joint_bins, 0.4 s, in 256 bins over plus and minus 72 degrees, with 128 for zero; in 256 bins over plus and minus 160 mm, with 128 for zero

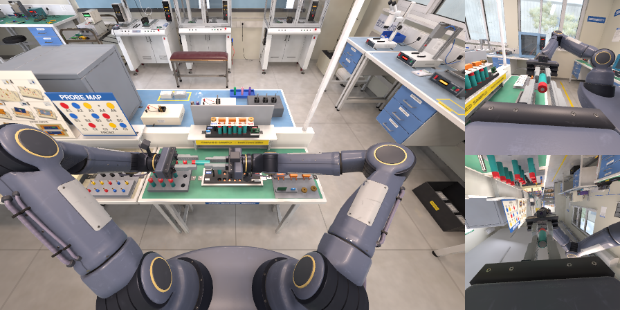R joints 31 60 52 113 58 32 -141, 416 87 215, 0 100 0, -100 0 0, 17. L joints 26 35 3 106 58 87 36, 417 137 217, 0 -100 0, -100 0 0, 30. Torso joints 537. Base. Head 0 50. Camera 50 0 696, 64 0 -77, 0 -100 0

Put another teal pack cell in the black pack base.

127 119 123 127 124 131 136 1 130 127 125 124 123 131 130 69 128 128 128 128 128 128
